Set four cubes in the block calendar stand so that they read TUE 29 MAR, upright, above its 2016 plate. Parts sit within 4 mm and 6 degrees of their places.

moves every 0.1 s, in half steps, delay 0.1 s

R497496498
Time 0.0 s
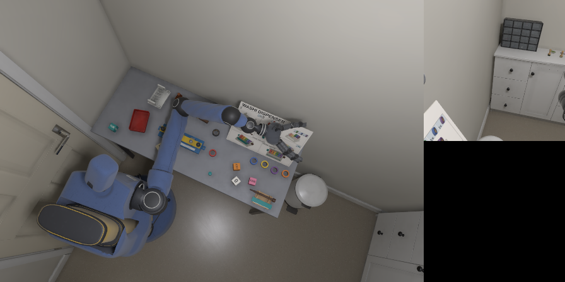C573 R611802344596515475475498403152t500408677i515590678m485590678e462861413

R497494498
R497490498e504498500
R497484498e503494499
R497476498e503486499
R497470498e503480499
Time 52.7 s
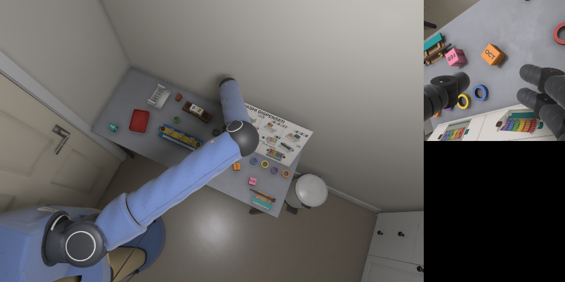C573 R541848354506585448438544565056t500460676i515538678m485538678e525706313

R578538407493468542500e521558473
R577544409496468545500e511562486
R576554411498470541500e504574498
R568556420500472538500e494580510
R552554436501478529500e486578519
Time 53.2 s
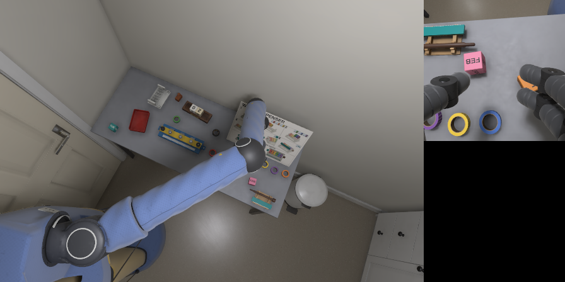C573 R562861330488581443410516541056t500460676i515538678m485538678e531720304

R536548454502486520500
R515528476501492510500
R505514489
R498502496
hold
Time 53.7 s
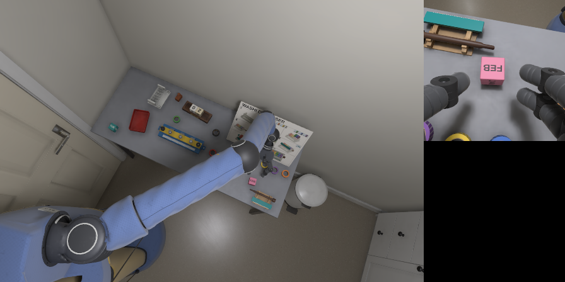C573 R571872320481578441404500529056t500460676i515538678m485538678e529732306

hold
hold
R495514490
R492532479500498500500
R490546470
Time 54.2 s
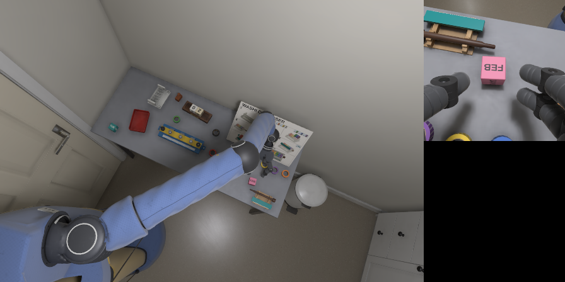C573 R571873319482579441404500529056t500460676i515538678m485538678e529733306

R490552470i500499500e493556493
R491548473t500503499i500497499m500497499e493556493
R491536476t500503500i500496500m500496500e491544499
R492520486i500497500m500497500
R495510490t500509499i500493499m500493499
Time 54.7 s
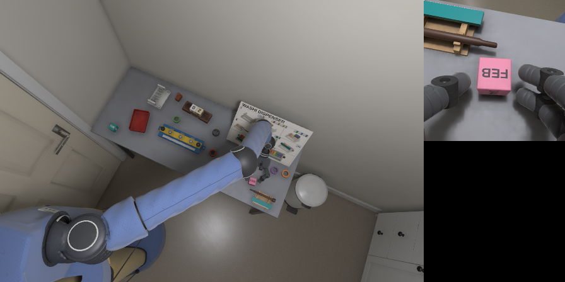C573 R569886313482578440404500528052t500462676i515536678m485537678e529742304

R496502495t500502500i500498500m500499500
Rt500507499i500494499m500494499
Rt500497501i500502501m500502501
Rt500502501i500497501m500497501
Rt500503501i500496501m500496501
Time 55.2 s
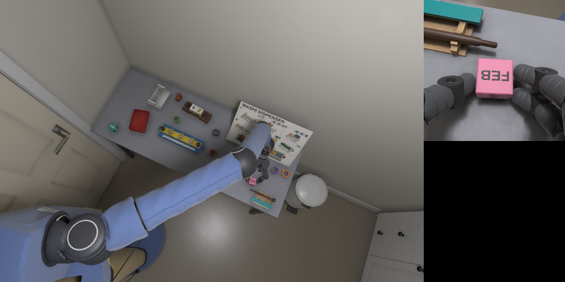C573 R569888312482579441404500528042t500467676i515531678m485532678e529743303

R497496498i500495500m500495500
Rt500505500i500495500m500494500
Rt500504499i500496499m500497499
Rt500511496i500491497m500493497
Rt500517494i500487495m500488496
Ri500487496
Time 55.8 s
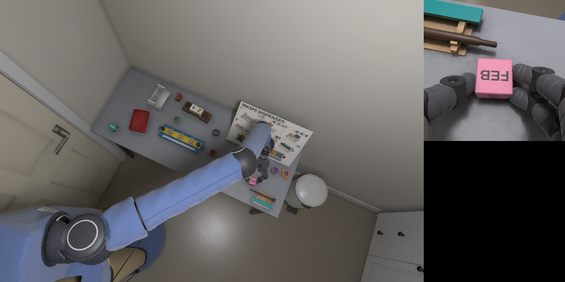C573 R569888312482579441404500528035t500470677i515528678m485528678e529743303

Ri500487496m500488497
Rt500517495i500486496m500487497
hold
Rt500517494m500487496
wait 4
R496476495
R495454497
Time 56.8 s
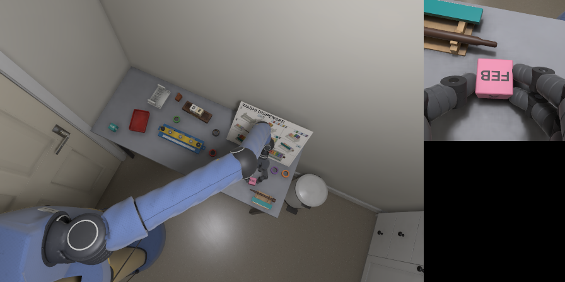C573 R569888312482579441404500528034t500471676i515528678m485528678e529743303

R496432500502500501500
R491422499503500502500
R472426504507498504500
R450444509512498507500
R423470518520496513500
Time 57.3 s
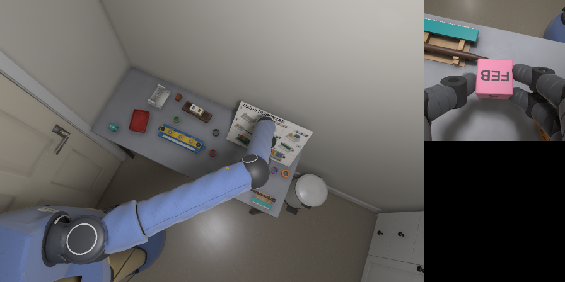C573 R565872313482581445404497527034t500471676i515528678m485528678e536729292

R400490525528494515500
R385498530533492516500
R380496531535492515500
R376496534537492516500
R377498532537492516500
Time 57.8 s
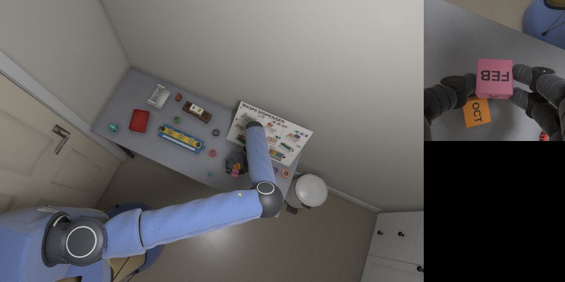C573 R537870322475591466403480516034t500471676i515528678m485528678e545723268

R377500532538492514500
R377500532539492513500
R378500530540492511500
R378502530541492509500
R378502530541490509500
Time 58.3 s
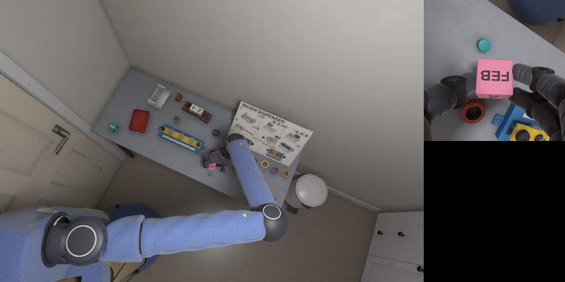C573 R505871331469595495405468499034t500471676i515528678m485528678e547723250

R377502532541490506500
R375502531541492506500
R375502531542492505500
R378502530543490503500e500508519
R378502530542490500500
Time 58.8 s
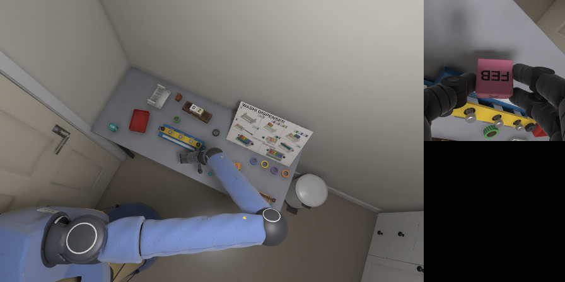C573 R473872341465590525407469478034t500471676i515528678m485528678e548725246

R375502531542492500500
R377506527540494499500
R378504530542494497500e481542587
R378504530541494495500
R379506529541494495500
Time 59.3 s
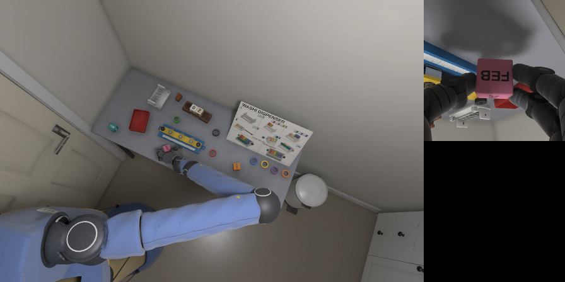C573 R441872351464577552409483462034t500471676i515528678m485528678e545731264

R386510524539496494500
R411518518532498494500e456588583
R433528513524498496500e457580565
R461542506e468572529
R482550498507500500500e481562500
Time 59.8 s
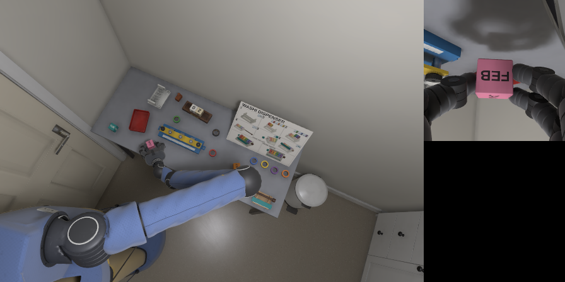C573 R417877358465563569410498457034t500471676i515528678m485528678e534752287

R494544494e487548490
R499534494e492534490
R498518496e497516493
hold
hold
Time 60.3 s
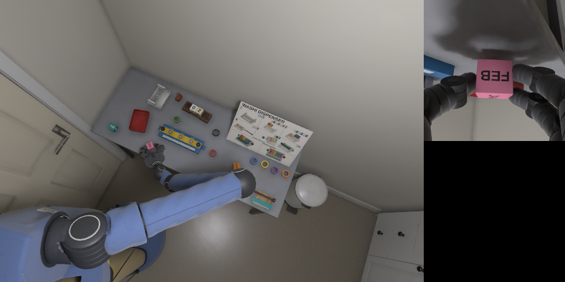C573 R416885358465562571410499457034t500471676i515528678m485528678e531763287

hold
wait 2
R498500499
R500500500
hold
hold
